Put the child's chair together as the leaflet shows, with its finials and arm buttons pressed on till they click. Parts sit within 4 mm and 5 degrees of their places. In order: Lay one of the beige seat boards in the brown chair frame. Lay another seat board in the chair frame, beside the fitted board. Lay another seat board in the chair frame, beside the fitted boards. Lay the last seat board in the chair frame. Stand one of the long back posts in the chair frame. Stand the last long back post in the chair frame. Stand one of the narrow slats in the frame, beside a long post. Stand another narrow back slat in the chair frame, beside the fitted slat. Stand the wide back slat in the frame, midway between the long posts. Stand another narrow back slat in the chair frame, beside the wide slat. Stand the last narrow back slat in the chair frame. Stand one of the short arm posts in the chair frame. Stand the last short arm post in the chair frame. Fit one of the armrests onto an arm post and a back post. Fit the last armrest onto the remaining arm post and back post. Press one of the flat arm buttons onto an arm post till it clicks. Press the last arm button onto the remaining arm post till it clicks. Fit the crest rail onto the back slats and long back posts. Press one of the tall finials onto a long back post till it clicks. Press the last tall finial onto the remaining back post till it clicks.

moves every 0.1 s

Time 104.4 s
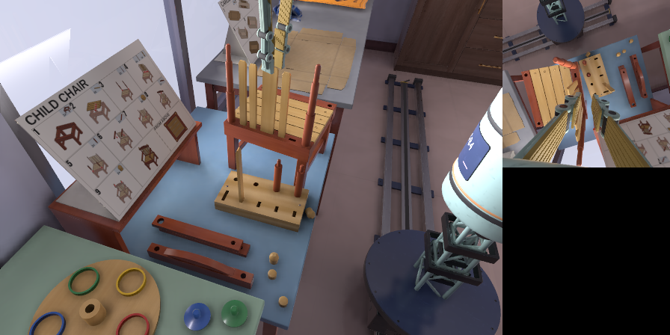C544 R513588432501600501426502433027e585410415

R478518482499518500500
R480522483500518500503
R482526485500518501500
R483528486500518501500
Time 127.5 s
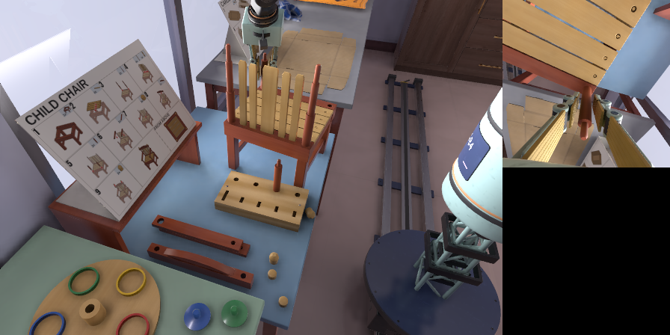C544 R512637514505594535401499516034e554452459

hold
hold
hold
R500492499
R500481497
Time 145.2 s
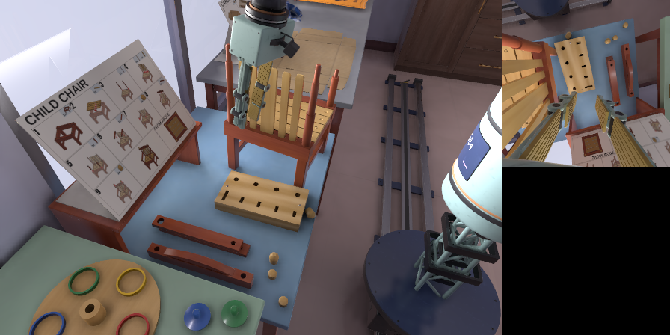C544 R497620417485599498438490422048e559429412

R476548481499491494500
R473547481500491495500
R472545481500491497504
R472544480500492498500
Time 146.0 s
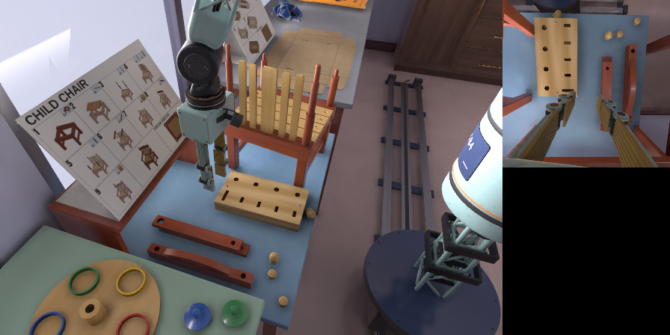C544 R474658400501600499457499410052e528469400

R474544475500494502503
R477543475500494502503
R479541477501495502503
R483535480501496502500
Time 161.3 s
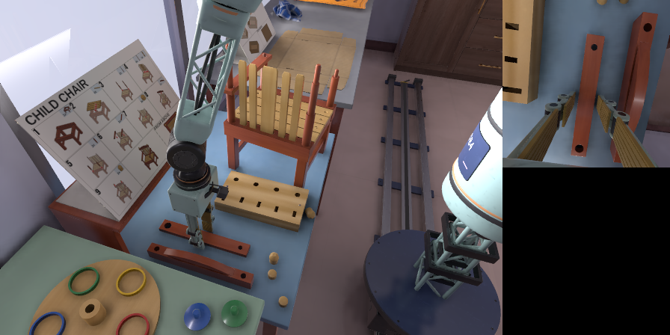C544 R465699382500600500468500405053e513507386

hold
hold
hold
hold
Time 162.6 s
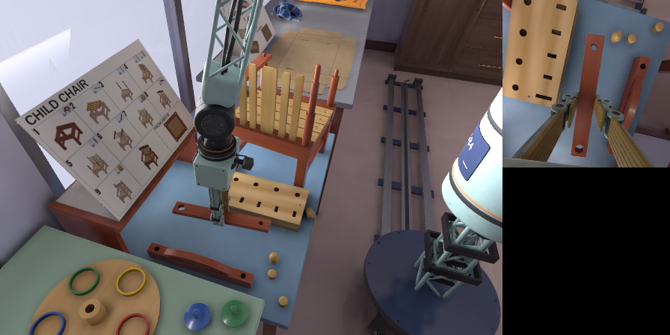C544 R481678389497600500481499402037e521484390

R538460513500491496500
R538460512501491496500
R537460512501491497500
R537460512501490497500
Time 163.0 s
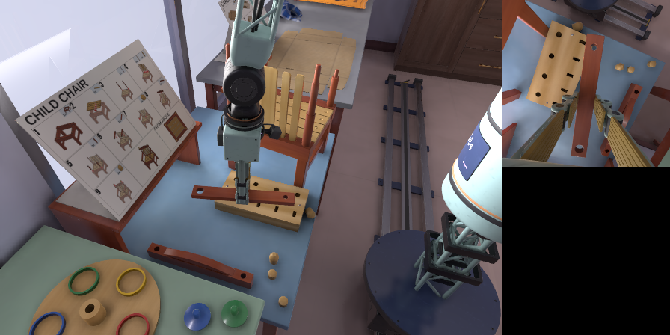C544 R497660394498600500495500400037e530465394

R537459512500490497500
R537459511500490497500
R537459511500490497500
R535459511500490497500
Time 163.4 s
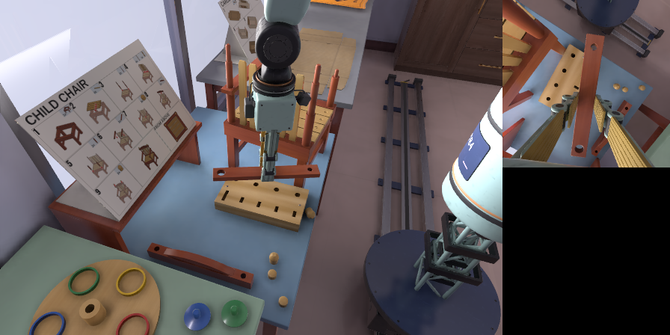C544 R513643399498600500510500401037e543446398

R535458511500490497500
R535457511500489497500
R535458511501489498500
R534458512501489497500
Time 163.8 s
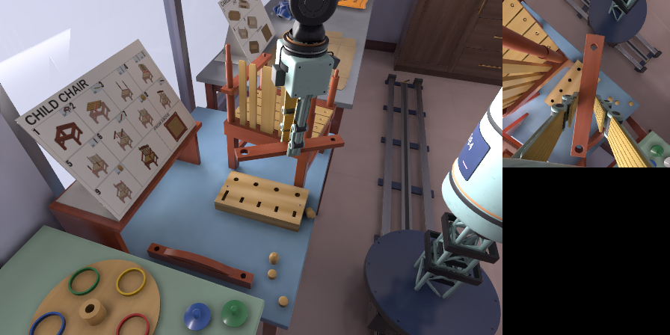C544 R528624404498600500526500403037e559429401

R533457512500488497500
R532456513500487497500
R532456514500487498500
R530456516501487498500
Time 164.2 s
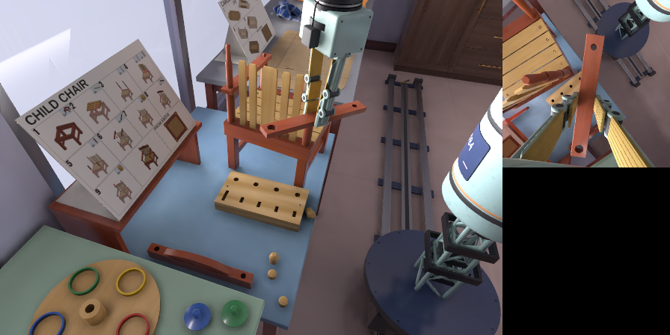C544 R542605409498600500544500410037e580412405

R528456518501486498500
R527456522500485497500
R525457526500484498500
R520461533501483498500
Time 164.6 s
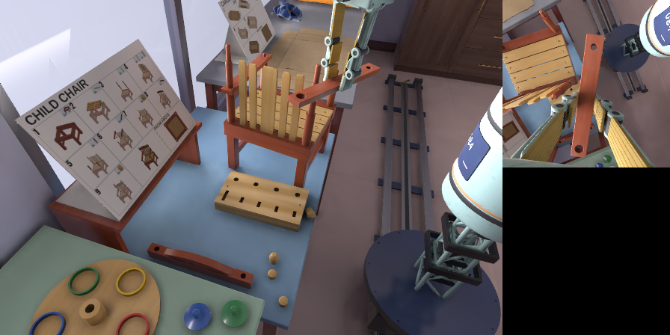C544 R553587419498600499564500423037e605399408

R516465538501483498500
R511472546502483498500
R506479551502483498500
R502489554502485498500
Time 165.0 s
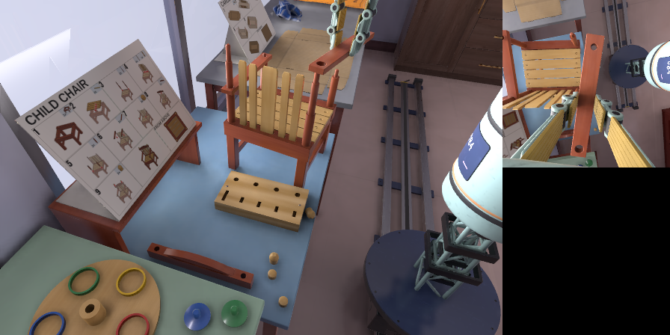C544 R557576439499600498581500442037e620394415

R499497553503488498500
R497504546503491499500
R497507535503493499500
R498510524503496500500
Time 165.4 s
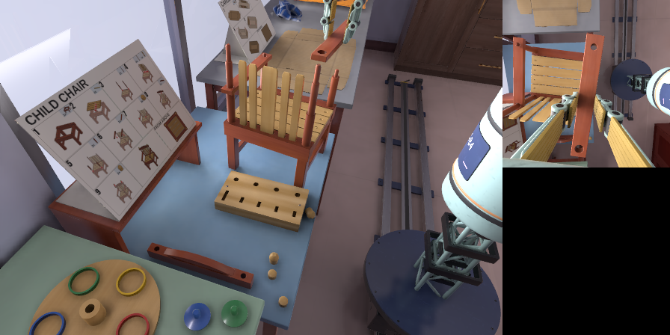C544 R556578456500600498588499453037e617396425

R498512515503498500500
R499516507
R499519502
R500520500
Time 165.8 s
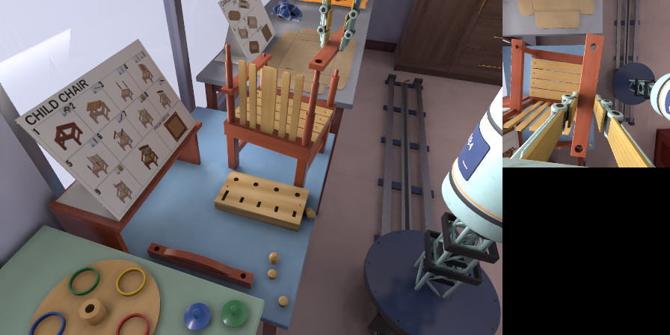C544 R556585459500600500589500454037e611399429

R500520500
R499518501
R500515500
R501509500
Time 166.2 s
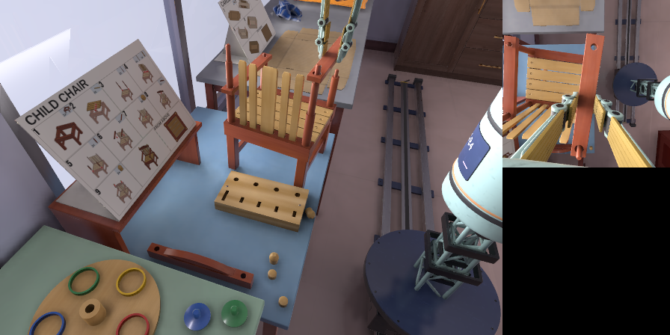C544 R556592459500600500589500453037e604403432

hold
R500499500
hold
hold
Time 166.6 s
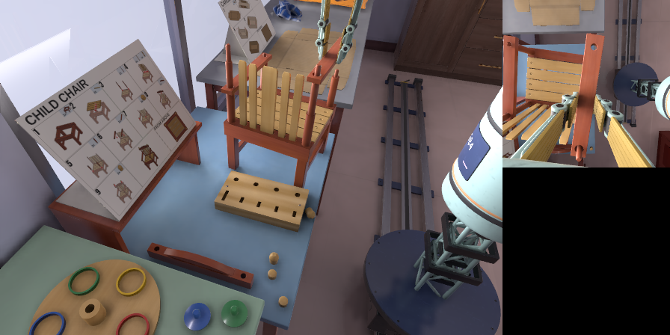C544 R556593459500600500589500453037e604403432

hold
R500503499
R500507499
R500510499
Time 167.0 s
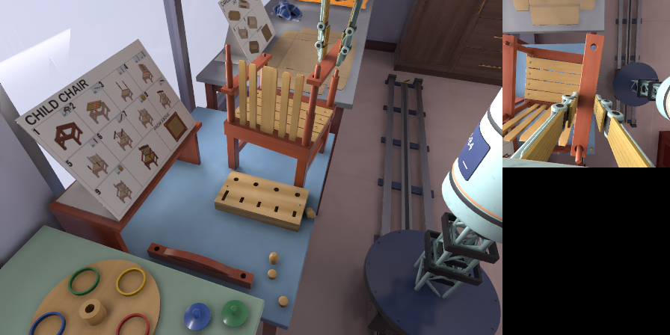C544 R556594459500600500588500453037e603404433

R500511500
R500516500
R500523500
R500527500
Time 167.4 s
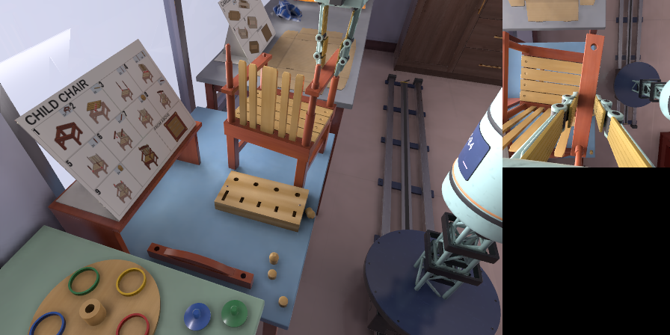C544 R556603459500600500589500453037e596408436

R500526500
R500521500
R500516500
R500512500
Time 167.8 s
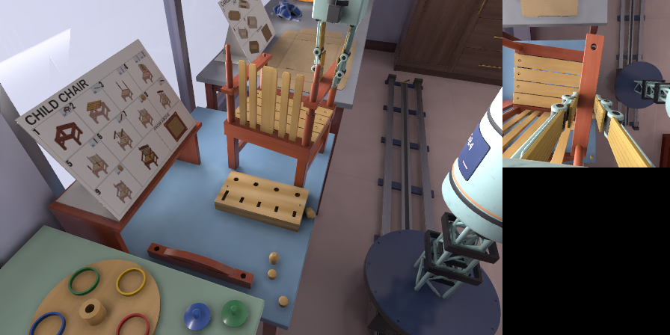C544 R556612459500600500588500453037e588414441

R500511500
R500511500
R500510500
R500509500
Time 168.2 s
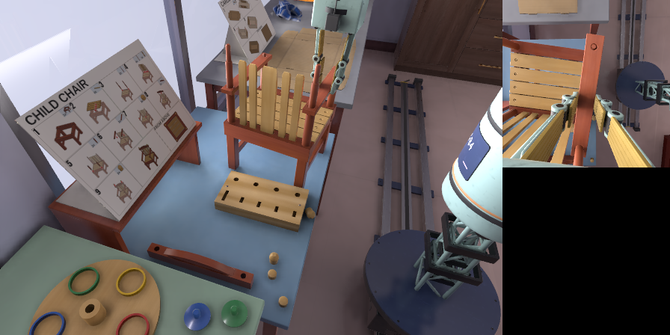C544 R556617459500600500589500453037e584418443

R500509500
R500505500
hold
hold
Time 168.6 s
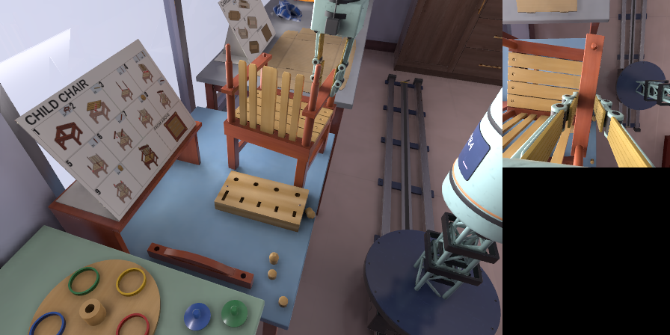C544 R556618459500600500589500453037e582420444

hold
R500500500500500500513
hold
hold
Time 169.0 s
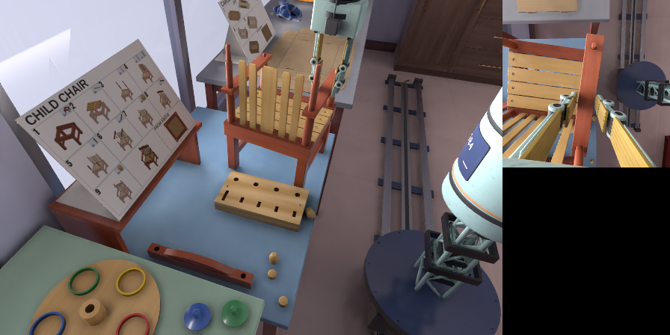C544 R556619459500600500589500453050e582420444

hold
hold
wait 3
R500492500
R501483497
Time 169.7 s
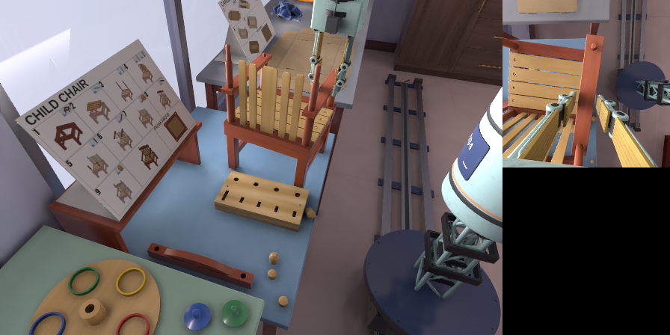C544 R556616459500600500588500453050e583419444

R507477486
R514478473500500500497
R518486461
R518497453
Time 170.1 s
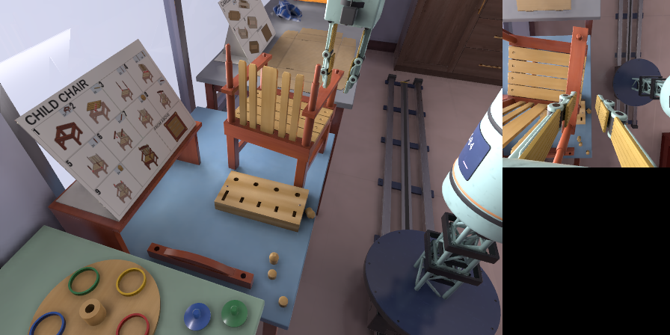C544 R562609446499600501588502453047e591411434

R512511450
R507519450
R499526453
R493531456498500499497
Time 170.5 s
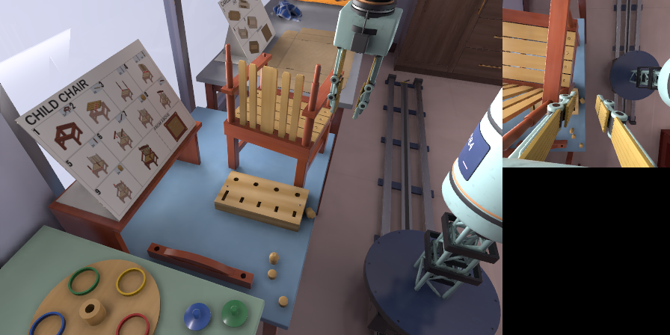C544 R563617425499600501589501454045e581414422

R489533462
R486533467
R481534469
R477536469
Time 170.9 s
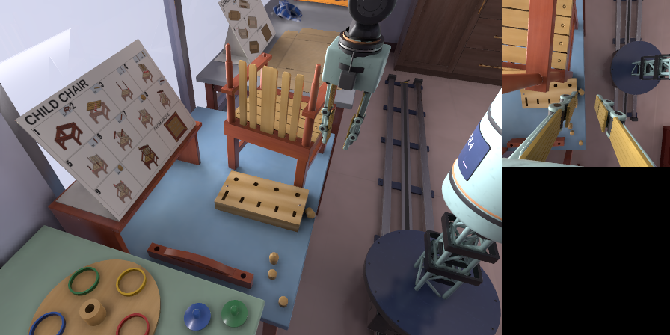C544 R556631410501600500588500453044e562427411

R474538469
R472538470500500501497
R471536471
R470536472
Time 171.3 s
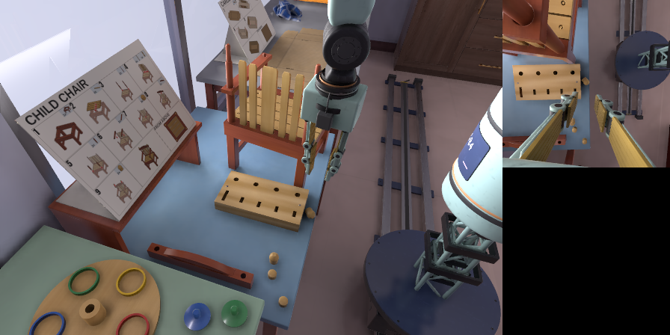C544 R545647397502600501588499453041e546442397

R469535472
R468535472
R468535471
R469535471
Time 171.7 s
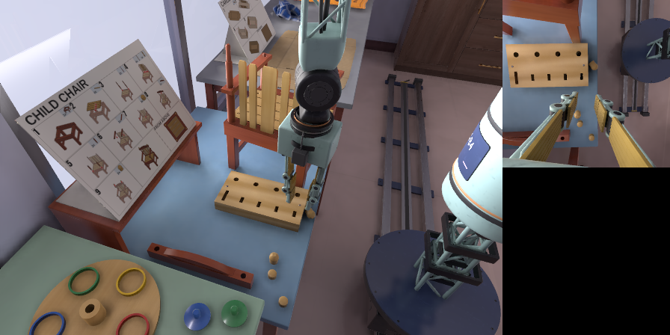C544 R532662384502600501588499453041e535457385

R470535470
R471536470
R474537473
R478537476
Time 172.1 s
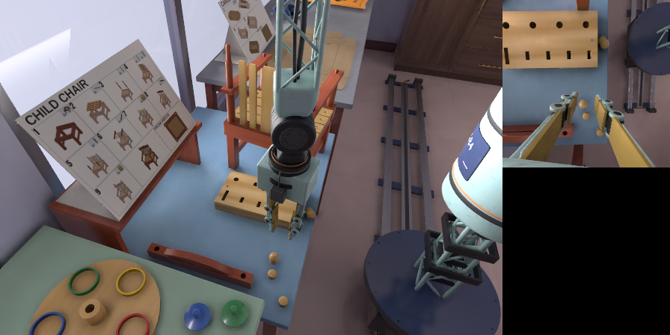C544 R521677371502600501588499453041e528473373

R483532482
R488526488
R493520494
R496516498499500502500
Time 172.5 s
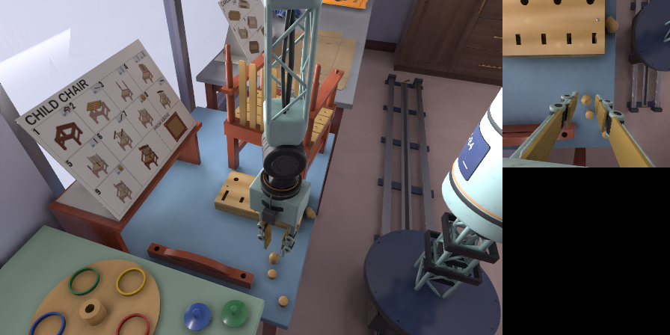C544 R517688366501600501588499453041e523485367

R498510499
hold
hold
hold
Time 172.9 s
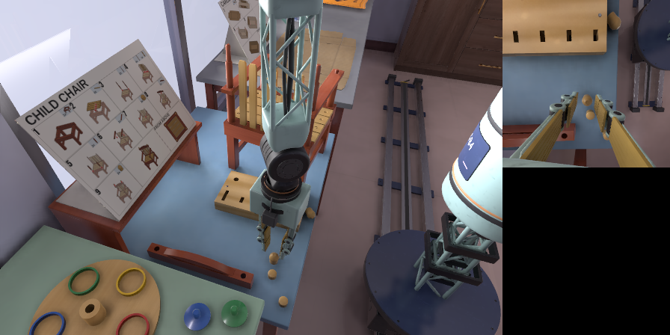C544 R517689366500600500588500453041e522487367

R499498493
R498495484
R497493474
R497495470
